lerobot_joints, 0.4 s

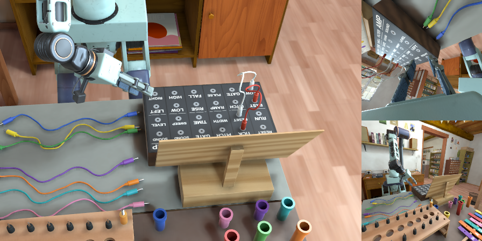R joints 10 26 3 116 41 66 -4, 395 124 128, -22 65 -73, -57 -69 -45, 42. Torso joints 263. Base. Camera 1192 105 933, -64 11 -76, 11 99 5
{"j1.pos": 10.1, "j2.pos": 25.8, "j3.pos": 2.7, "j4.pos": 116.4, "j5.pos": 41.1, "j6.pos": 66.4, "j7.pos": -3.6, "grip.pos": 31, "t1.pos": 263.1, "forward.pos": 0.0, "left.pos": 0.0, "turn_left.pos": 0.0}

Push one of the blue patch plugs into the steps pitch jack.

{"j1.pos": 15.5, "j2.pos": 36.6, "j3.pos": -2.6, "j4.pos": 116.0, "j5.pos": 46.3, "j6.pos": 71.5, "j7.pos": 10.0, "grip.pos": 31, "t1.pos": 263.1, "forward.pos": -0.2, "left.pos": -0.1, "turn_left.pos": 0.0}
